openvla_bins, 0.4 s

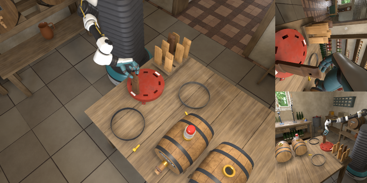R -22 -102 1148, 54 77 34, 70 -63 33, 26, tips 15 26 124, 23 67 125, 6 67 125, -10 42 65, -21 38 59. Base. Camera 1909, -5 -52 -85

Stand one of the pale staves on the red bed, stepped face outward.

149 102 119 128 126 129 68 128 128 128 128 128 128 128 128 128 128 127 129 128 128 129 128 128 128
